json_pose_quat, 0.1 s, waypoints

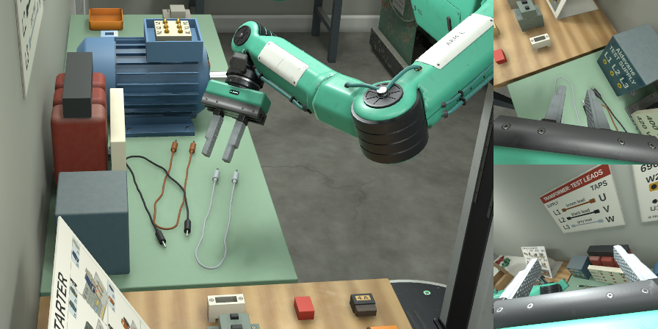R 506 -176 544, 83 51 -23, 44 -85 -31, 110. L 606 184 179, 43 53 -73, 78 -62 1, 29. Camera 876 1427 871, -22 -84 -49, -97 22 5
{"right": {"position": [0.506, -0.176, 0.544], "rotation": [0.262, -0.777, -0.090, -0.565], "gripper": 0.110}, "left": {"position": [0.606, 0.184, 0.179], "rotation": [0.154, -0.837, -0.407, -0.332], "gripper": 0.029}}

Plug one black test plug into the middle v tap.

{"right": {"position": [0.506, -0.176, 0.545], "rotation": [0.262, -0.777, -0.091, -0.565]}, "left": {"position": [0.619, 0.141, 0.131], "rotation": [0.171, -0.808, -0.483, -0.291]}}
